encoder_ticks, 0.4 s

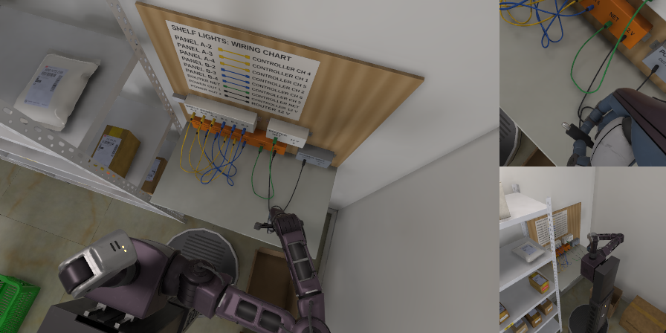R joints 40 104 -44 132 98 -66 27, 293 -312 1032, -43 9 -90, 90 16 -41, 2, tips 15 29 90, 15 49 92, 5 37 54, -9 35 48, -18 34 44. Torso joints 705. Base. Camera 170 -274 1977, 31 10 -94, 31 -95 1
2504,3229,1545,3552,3161,1297,2350,2,15,29,90,15,49,92,5,37,54,-9,35,48,-18,34,44,705,0,0,2048

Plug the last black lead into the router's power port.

2559,3331,1525,3516,3260,1383,2472,0,15,32,88,16,45,90,5,37,54,-9,36,48,-18,34,44,705,0,0,2048
